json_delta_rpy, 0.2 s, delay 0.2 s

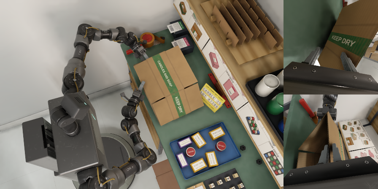R 456 289 154, 65 76 -4, 8 -2 100, 13. L 540 441 121, 38 -84 -40, 16 -36 92, 68. Base. Camera 285 -373 1535, 9 39 -91, 96 -29 -3

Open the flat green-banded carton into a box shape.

{"right": {"position": {"x": 1.7, "y": -16.4, "z": 12.6}, "grip": 0.00}, "left": {"grip": 0.64}}
